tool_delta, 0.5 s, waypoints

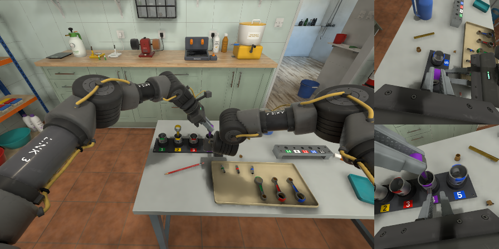R 120 509 498, 0 74 67, 100 0 0, 18. L 106 440 548, 64 77 0, 0 0 -100, 14. Base. Camera 1371, 0 61 79, 100 0 0

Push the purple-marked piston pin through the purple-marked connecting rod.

R510500509500500500500 L500500500500500500495 B500500500
